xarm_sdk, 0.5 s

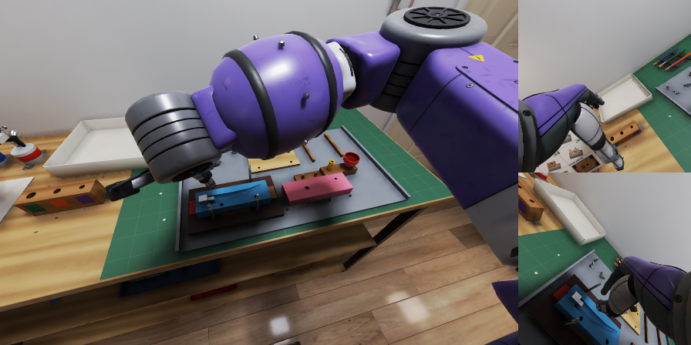R 452 22 124, 7 -17 -98, 99 15 5, 4, tips 15 33 124, 16 60 125, 7 44 74, -10 40 65. L 477 354 327, 0 0 -100, -100 0 0, 96, tips 15 12 123, 21 -106 124, 4 -106 125, -13 -107 122. Base. Head -14 48. Camera 176 -18 426, 65 -16 -74, -24 -97 0
right.set_servo_cartesian([452.0, 22.2, 123.6, 177.2, 10.2, 98.2])
right.set_gripper_position(34)
right.move_thumb(15.5, 33.0, 123.5)
right.move_index(15.9, 60.0, 124.8)
right.move_middle(6.6, 43.7, 73.8)
right.move_ring(-10.0, 40.4, 65.5)
left.set_servo_cartesian([477.1, 353.8, 327.4, 180.0, -0.1, -90.0])
left.set_gripper_position(850)
left.move_thumb(15.1, 12.0, 123.1)
left.move_index(21.1, -105.7, 124.2)
left.move_middle(4.0, -106.2, 125.3)
left.move_ring(-12.5, -106.9, 121.5)
base.move(0.0, 0.0, 0.0)
head.move(-14.0, 48.0)

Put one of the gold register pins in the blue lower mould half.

right.set_servo_cartesian([465.6, -89.5, 129.4, 178.0, 5.3, 134.6])
right.set_gripper_position(42)
right.move_thumb(14.6, 32.3, 124.5)
right.move_index(14.9, 61.2, 125.9)
right.move_middle(6.1, 43.6, 74.3)
right.move_ring(-10.0, 40.3, 66.7)
left.set_servo_cartesian([477.1, 352.8, 327.7, 180.0, 0.0, -89.9])
base.move(0.0, -0.1, 0.0)
